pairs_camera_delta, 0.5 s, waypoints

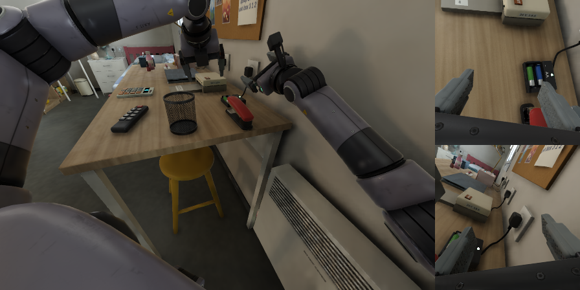R 130 -245 471, -25 -58 77, 76 -61 -22, 94. L -40 -235 478, 5 24 97, 99 -15 -2, 94. Camera 976, 0 -80 -60

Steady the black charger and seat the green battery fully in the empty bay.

done
